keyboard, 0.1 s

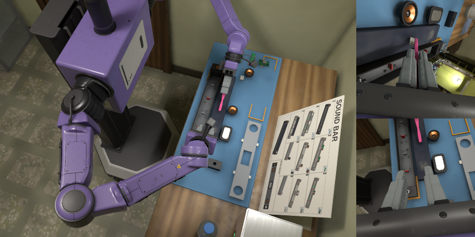R 74 965 412, 23 69 69, 95 0 -32, 30. L 165 1067 635, -23 64 -73, -20 -77 -60, 7. Base. Camera 1160, -2 90 43, 100 2 0

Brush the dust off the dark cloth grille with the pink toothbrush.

L> d8 w25 x7
